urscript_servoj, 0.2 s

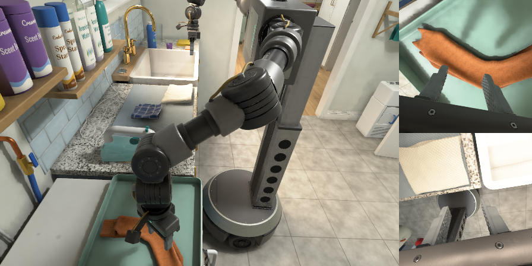R joints 118 58 -122 129 -66 10 -24, 406 -333 228, 0 17 -99, 5 -98 -17, 50. L joints 88 73 -121 62 -60 14 -45, 398 713 65, -1 0 -100, 78 -63 -1, 56. Torso joints 850. Base. Camera 300 1041 681, 2 -80 -61, -100 -6 5
servoj([2.0634, 1.0201, -2.1333, 2.2450, -1.1513, 0.1830, -0.4262]) # right
rq_move(138) # right
servoj([1.5276, 1.2659, -2.1041, 1.0816, -1.0510, 0.2432, -0.7910]) # left
rq_move(124) # left
set_torso([0.850])
set_base([0.000, 0.000, 0.0000])

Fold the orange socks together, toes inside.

servoj([2.0638, 1.0211, -2.1336, 2.2447, -1.1518, 0.1837, -0.4272]) # right
servoj([1.4105, 1.2319, -2.1168, 1.0650, -0.9180, 0.2643, -0.7320]) # left
set_base([0.000, 0.000, 0.0004])
